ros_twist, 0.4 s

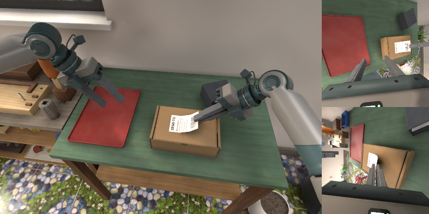R 677 -33 125, -19 67 -72, 20 -69 -70, 5. L 583 257 190, 20 -38 -90, 25 -87 42, 70. Camera 275 -91 665, 57 29 -77, 42 -91 -3

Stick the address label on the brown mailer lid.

right_twist: {linear: {x: -0.043, y: 0.151, z: -0.027}, angular: {x: -0.58, y: -0.15, z: 0.00}}
right_gripper: {position: 0.000}
left_twist: {linear: {x: 0.000, y: 0.001, z: 0.000}, angular: {x: 0.00, y: 0.00, z: 0.00}}
left_gripper: {position: 0.070}
